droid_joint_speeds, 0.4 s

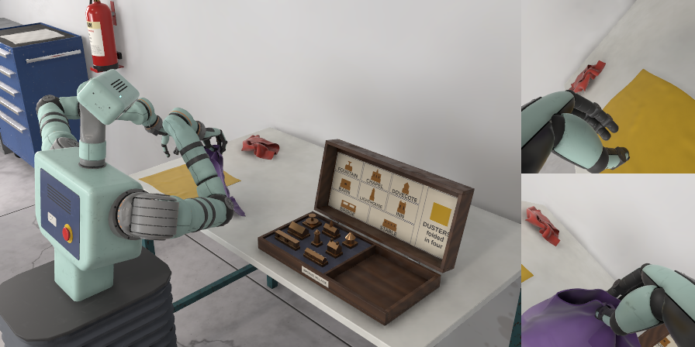R joints 76 -4 -32 98 57 -152 113, 517 90 213, 29 0 -96, 96 -1 29, 0, tips 14 40 102, 18 47 105, 3 43 103. L joints 66 97 -52 122 90 -69 71, 499 335 140, 0 0 -100, -100 1 0, 20, tips 13 -23 104, 18 -55 105, 3 -56 105. Torso joints 202. Base. Camera -497 -1288 953, 59 68 -43, 75 -66 -3

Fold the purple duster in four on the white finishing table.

[0.59, 0.43, 0.09, -0.30, 1.41, -0.49, 0.68, 1.00, 0.000, 0.003, 0.000, 0.000, 0.000, 0.000, 0.000, 0.000, 0.000, 0.00, 0.00, 0.00, 0.00, 0.00, -0.01, 0.00, 0.75, 0.000, 0.000, 0.000, 0.000, 0.000, 0.000, 0.000, 0.000, 0.000, -0.001, 0.000, 0.000, 0.000]
